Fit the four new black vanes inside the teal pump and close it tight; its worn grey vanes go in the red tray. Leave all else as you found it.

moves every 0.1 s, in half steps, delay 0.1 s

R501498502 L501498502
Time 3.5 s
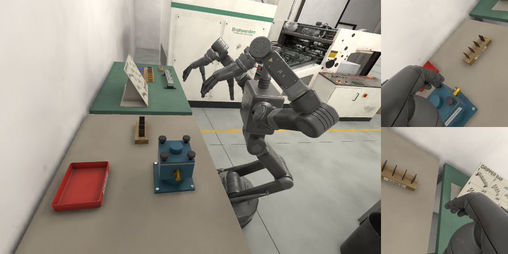C533 R522590503500600500400500508096t515488623i521606624m504606625r487607622l472604602e560560577 L543573421500600500600500492096t515512623i521394624m504394625r487393622l472396602e621568382

hold
Li501500500r500511501l500502501
Li502500500m501500500r500542494l502524507
Li502500500m502500500r502563467l506554496
Lr503549448l507560468
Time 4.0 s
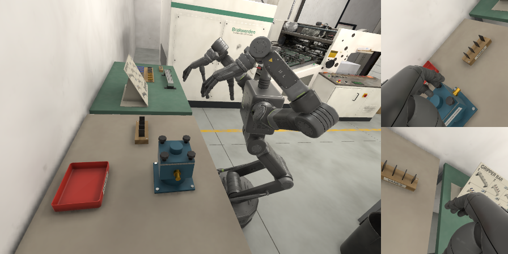C533 R522589503500600500400500508096t515488623i521606624m504606625r487607622l472604602e560560577 L543574420500600500600500492096t515512623i523395624m505394625r487425619l473412608e621568382

Ll505537455
Lr501503481l501510466
Ll500500486
Lr500500498l500498495
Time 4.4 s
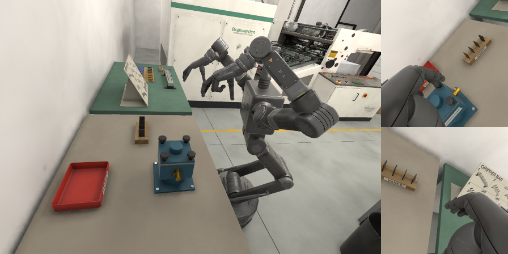C533 R522589503500600500400500508096t515488623i521606624m504606625r487607622l472604602e560560577 L543573420500600500600500492096t515512623i523394624m506394625r490460571l478462564e621568382

Lr500499496l500499497
R501496504
R501494504 Lr500500498
R503490501e501494497 Lr500500499e501498496
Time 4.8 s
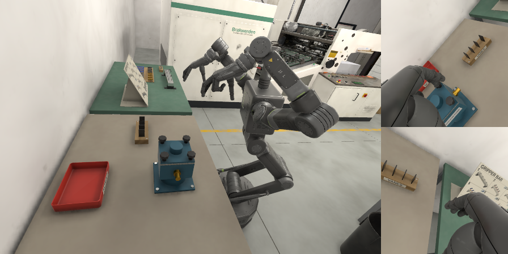C533 R522589503500600500400500508096t515488623i521606624m504606625r487607622l472604602e560560577 L543573420500600500600500492096t515512623i523394624m506394625r490460567l478461560e621568382

R503488501e501490497
R501486502e501488497 Le502494493
R501486502e501488497
R501484502e503484497 L499500504e502496493
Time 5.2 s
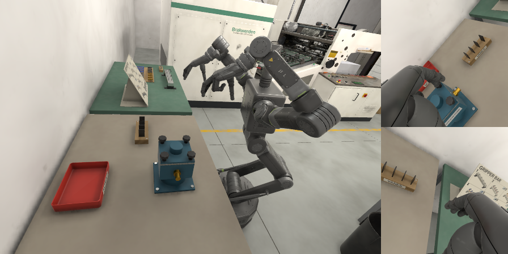C533 R522587503500600500400500508096t515488623i521606624m504606625r487607622l472604602e560558577 L543573420500600500600500492096t515512623i523394624m506394625r490460566l478461560e622567381

R501482502e503484497 Le502496493
R499478504e504480499 Le501494491
R501476504e506478498 L501498502e501494491
R501476502e505478496 Le501494491
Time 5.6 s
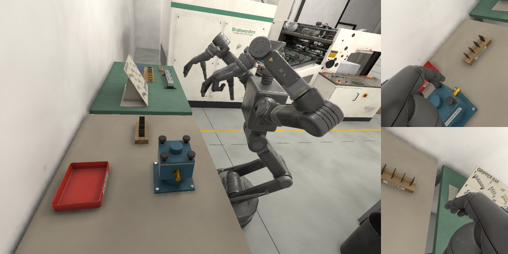C533 R522582503500600500400500508096t515488623i521606624m504606625r487607622l472604602e561554577 L543573421500600500600500492096t515512623i523394624m506394625r490460566l478461560e622565380

R501476502e503478497 L501500502e501494491
R501474502e505474496 Le501492491
R501474502e506474498 Le501494489
R499472503e505472496 Le499494490
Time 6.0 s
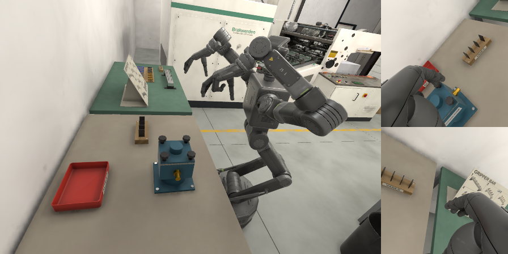C533 R522577503500600500400500508096t515488623i521606624m504606625r487607622l472604602e562549577 L543574420500600500600500492096t515512623i523394624m506394625r490460566l478461560e623563378

R499470504e505472496 Le499494490
R501472504e503472497 Le499494490
R501470502e503472497 Le499496490
R501470502e503470497 Le497498490
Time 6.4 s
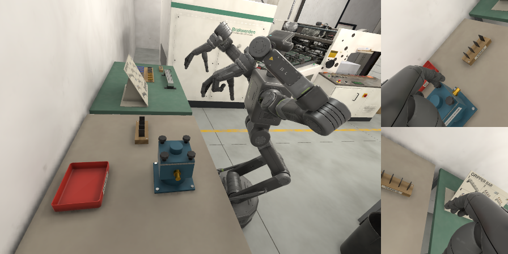C533 R522571503500600500400500508096t515488623i521606624m504606625r487607622l472604602e563543576 L543574420500600500600500492096t515512623i523394624m506394625r490460566l478461560e623561376

R499470503e503470497 Le495498491
R499470503e503470497 Le495500491
R499472503e503472497 Le493502492
R501472504e503474497 Le491504492
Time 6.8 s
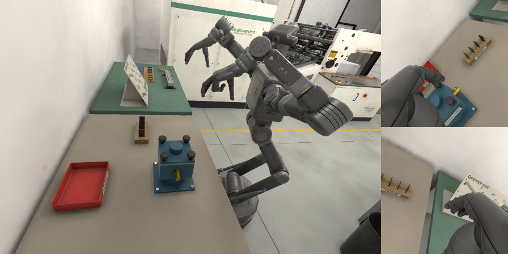C533 R522565503500600500400500508096t515488623i521606624m504606625r487607622l472604602e564537576 L543574420500600500600500492096t515512623i523394624m506394625r490460566l478461560e622560374

R501472504e501474497 Le491508492
R501472502e501474497 Le489510491
R499474503e501474497 Le485514492
R499476503e501476497 Le479522494
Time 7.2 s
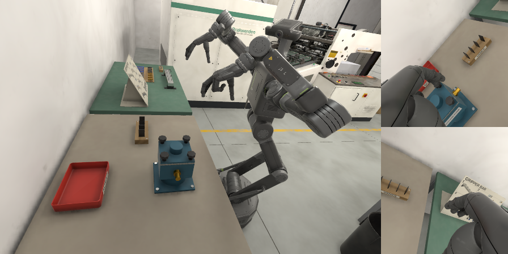C533 R522559503500600500400500508096t515488623i521606624m504606625r487607622l472604602e565531576 L543574420500600500600500492096t515512623i523394624m506394625r490460566l478461560e620561372

R499478503e501478497 L501496502e472532496
R501478502e501480497 Le452552500
R501480504e501482497 Le445558505
R501482504e501484497 Le458544507
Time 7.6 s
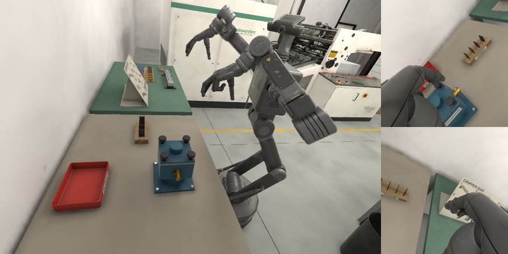C533 R522554503500600500400500508096t515488623i521606624m504606625r487607622l472604602e565526576 L543574420500600501600500492096t515512623i523394624m506394625r490460566l478461560e613568371

R501484502e499486496 Le475524506
R501486502e499488496 Le485514505
R503488503e499490498 L501496504
R503490503e501492497
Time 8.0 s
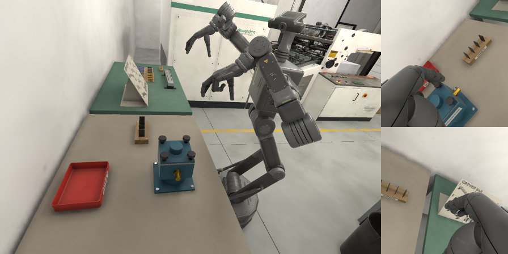C533 R522551503500600500400500508096t515488623i521606624m504606625r487607622l472604602e565523576 L543574420500600500600500492096t515512623i523394624m506394625r490460566l478461560e607575373

hold
R501494502
hold
hold
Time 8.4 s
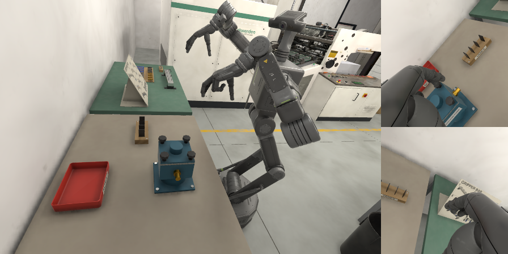C533 R522550503500600500400500508096t515488623i521606624m504606625r487607622l472604602e565522576 L543574420500600500600500492096t515512623i523394624m506394625r490460566l478461560e606575373

hold
B502502501
B509509503
B519519507
R492502494 B528530512
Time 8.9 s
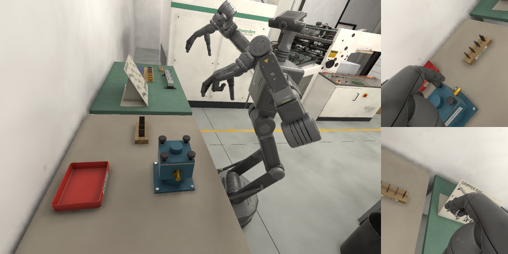C533 R521550502500600500400500508096t515488623i521606624m504606625r487607622l472604602e563522574 L543573420500600500600500492096t515512623i523394624m506394625r490460566l478461560e605575371

B535537515
B539540515
B536537514
B530532512
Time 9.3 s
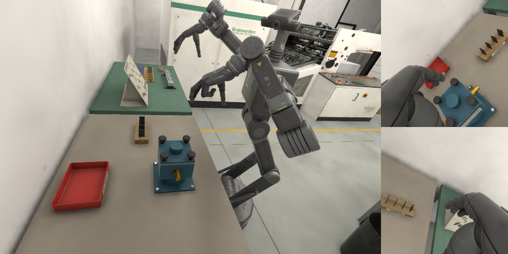C533 R505551482500600500400500503096t515488623i521606624m504606625r487607622l472604602e545522557 L530574401500600500600500497096t515512623i523394624m506394625r490460566l478461560e595575357

B522523509
B511511505
hold
hold
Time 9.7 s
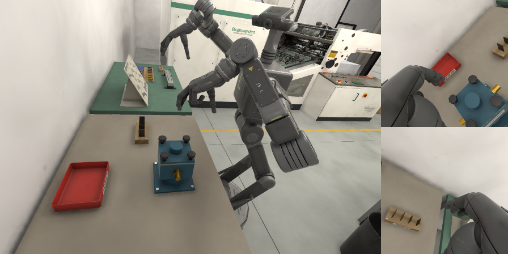C533 R494551468501600500400501501096t515488623i521606624m504606625r487607622l472604602e533522547 L521574388500600501600500499096t515512623i523394624m506394625r490460566l478461560e589574346

hold
hold
hold
hold
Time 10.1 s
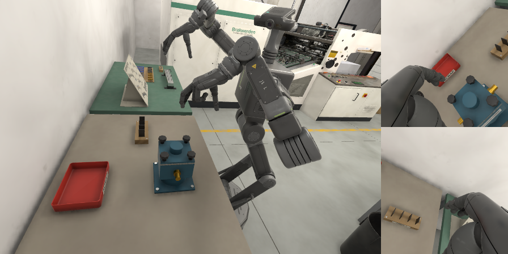C533 R496550471500600500400500501096t515488623i521606624m504606625r487607622l472604602e533522546 L524573390500600500600500499096t515512623i523394624m506394625r490460566l478461560e589575346

hold
hold
hold
R504498507 L501496504500502500500i500502501
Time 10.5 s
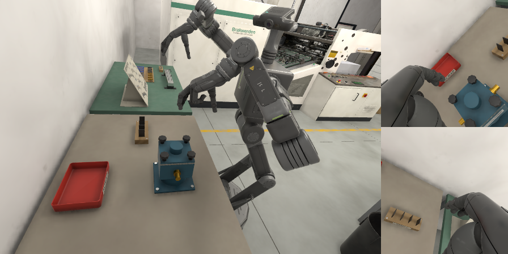C533 R495550469500600500400500501096t515488623i521606624m504606625r487607622l472604602e533522546 L522574389500600500600500499096t515512623i523394624m506394625r490460566l478461560e589575346

R504502511 L496498499500512500500t500494501i500509501m500506500e500512500
R505504523 L490498495500528500500t500489501i500514501m500512500e501510502
R511508549 L483498493500554500500t500488501i501512500m500512500e493516504
R518512572 L476496491500578500500t500487500i501510500m500512500
